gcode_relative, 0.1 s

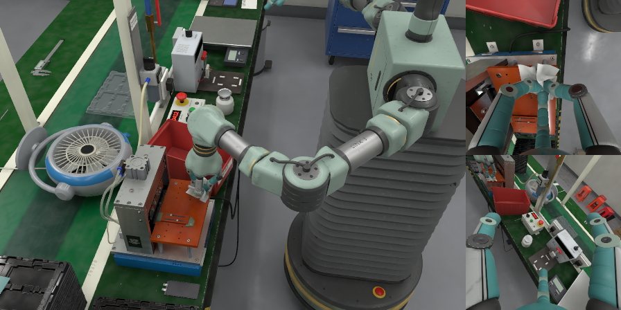R 445 -297 407, 67 57 -48, 61 -79 -9, 142, tips 0 -82 147, 71 41 147, -71 41 147. L 548 325 138, 8 1 -100, -89 -44 -8, 1, tips 0 7 144, 7 -5 142, -7 -5 142. Camera 362 1104 1061, 9 -70 -71, -99 -14 1

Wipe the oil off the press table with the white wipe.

T2 G91 G1 X3.4 Y5.1 Z1.0 A0.0 B0.0 C0.0 S6.5
